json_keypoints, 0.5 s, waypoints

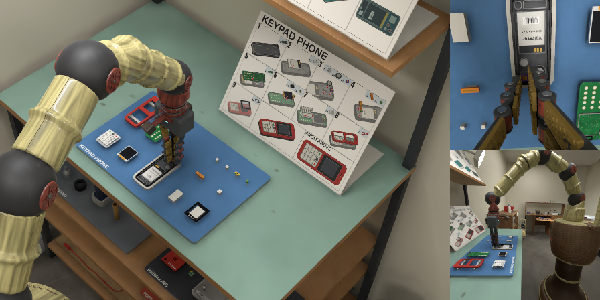R 654 227 40, 0 1 -100, -2 100 1, 9. Camera -156 -689 1502, 48 44 -76, 70 -71 3
{"arm": {"points": [654.4, 225.9, 159.5, 654.3, 212.3, 39.5, 653.7, 240.9, 39.6]}}

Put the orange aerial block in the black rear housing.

{"arm": {"points": [654.1, 226.1, 162.7, 654.2, 210.1, 42.6, 653.4, 243.7, 42.8]}}
